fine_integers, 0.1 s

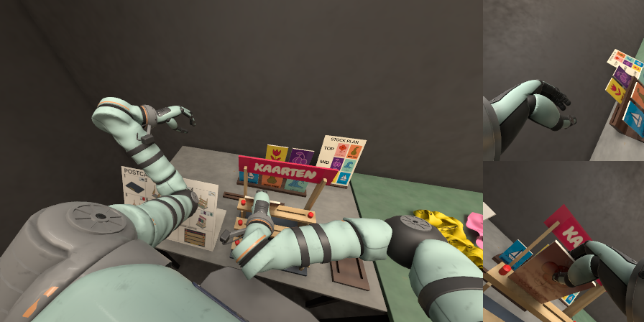R 338 115 294, 52 10 -85, 82 20 53, 3, tips 13 31 105, 21 46 106, 6 47 106. L 403 425 441, 49 -14 -86, -83 23 -51, 20, tips 12 -23 105, 20 -56 106, 5 -56 106. Base. Head 28 44. Camera 69 41 747, 63 34 -70, 47 -88 0
33800,11539,29400,16846,21260,5946,312,1313,3057,10484,2062,4584,10597,587,4675,10560,40327,42488,44068,-16689,21991,-5970,2004,1241,-2313,10479,1980,-5585,10587,543,-5569,10567,0,0,0,4889,7722

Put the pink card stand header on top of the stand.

33852,11522,29337,16785,21195,6010,0,1357,3488,10373,2004,4353,10522,567,4489,10482,40327,42499,44065,-16681,21988,-5956,1988,1225,-2312,10478,1954,-5636,10608,541,-5573,10564,0,-19,0,4874,7721
